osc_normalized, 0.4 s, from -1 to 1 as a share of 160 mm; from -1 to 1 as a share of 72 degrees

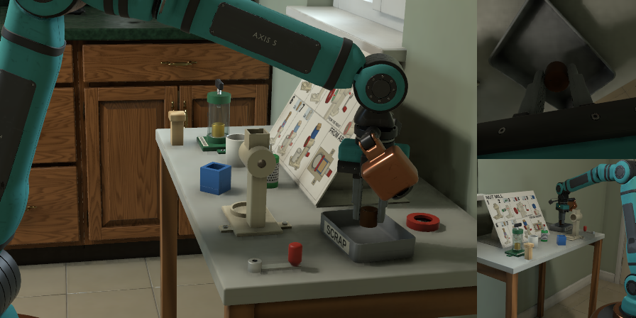R 769 -28 57, 0 0 -100, 98 -22 0, 29. Camera 624 -1289 541, -6 95 -30, 100 7 3

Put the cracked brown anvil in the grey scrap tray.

[-0.003, 0.001, -0.117, 0.000, 0.002, 0.000, 0.62]
